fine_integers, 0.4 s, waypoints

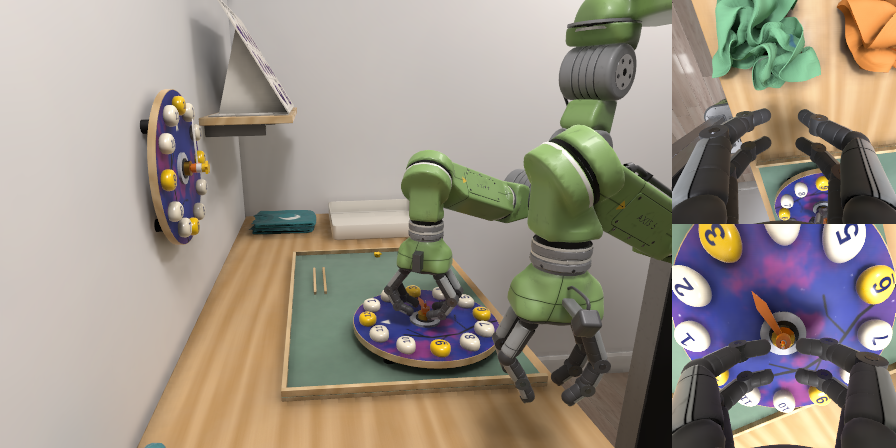R 503 47 61, 0 0 -100, -87 50 0, 24, tips 18 -20 130, 18 20 131, -18 20 130, -18 -20 130. L 431 339 123, 0 0 -100, 98 -18 0, 29, tips 19 23 147, 18 -23 146, -18 -23 146, -18 22 146. Base. Camera 697 784 463, -5 -96 -29, -100 6 -2
50251,4663,6123,15734,-27176,72,2402,1819,-2020,13050,1842,1982,13064,-1842,1956,13020,-1842,-1953,13021,43118,33921,12259,24085,20133,-52,2934,1858,2275,14658,1842,-2259,14643,-1842,-2280,14648,-1842,2232,14642,0,0,0

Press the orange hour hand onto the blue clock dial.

50218,4598,6366,15728,-27172,60,1396,1819,-1420,13050,1842,1482,13064,-1842,1456,13020,-1842,-1453,13021,43134,33922,12249,24090,20136,-67,2922,1858,2218,14647,1842,-2293,14652,-1842,-2315,14657,-1842,2219,14635,-6,1,1
